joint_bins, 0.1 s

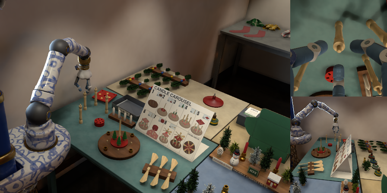R joints -26 41 -2 81 2 58 63, 553 229 895, 0 0 -100, 78 -63 0, 38, tips 0 -26 147, 23 13 147, -24 14 147. Torso joints 492. Base. Camera -660 -1124 1937, 70 50 -51, 62 -78 9

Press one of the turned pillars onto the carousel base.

127 131 128 129 127 124 128 50 128 130 128 127 127 128 129 127 128 128 128 128 128
